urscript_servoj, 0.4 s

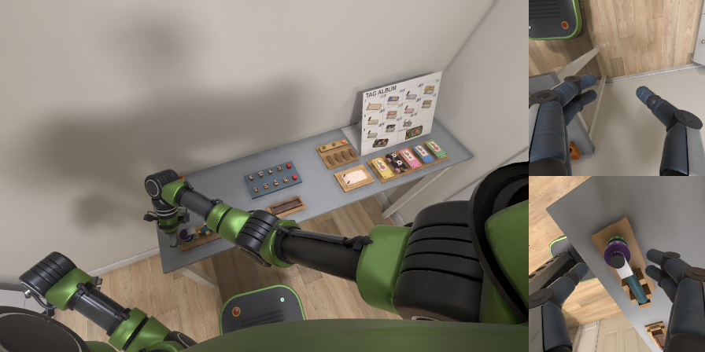R joints -46 34 53 35 -106 64, 418 218 106, 0 0 -100, 97 -23 0, 74, tips 0 -46 145, 12 45 146, -12 45 147. L joints 47 -13 121 -23 -74 -145, 291 504 143, 0 0 -100, 14 99 0, 50, tips 0 34 145, 12 -33 147, -12 -33 147. Torso joints 782. Base. Camera 99 -13 922, 50 -12 -86, -22 -98 0
servoj([-0.8056, 0.6011, 0.9188, 0.6113, -1.8577, 1.1126]) # right
rq_move(105) # right
set_thumb([0.000, -0.046, 0.145]) # right
set_index([0.012, 0.045, 0.146]) # right
set_middle([-0.012, 0.045, 0.147]) # right
servoj([0.8149, -0.2276, 2.1048, -0.3951, -1.2946, -2.5330]) # left
rq_move(154) # left
set_thumb([0.000, 0.034, 0.145]) # left
set_index([0.012, -0.033, 0.147]) # left
set_middle([-0.012, -0.033, 0.147]) # left
set_torso([0.782])
set_base([0.000, 0.000, 0.0000])

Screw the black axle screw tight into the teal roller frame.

servoj([-0.7724, 0.4542, 1.3070, 0.7070, -1.7511, 1.6421]) # right
rq_move(104) # right
set_index([0.012, 0.046, 0.146]) # right
set_middle([-0.012, 0.046, 0.147]) # right
set_middle([-0.012, -0.034, 0.147]) # left
set_base([0.000, 0.000, -0.0003])
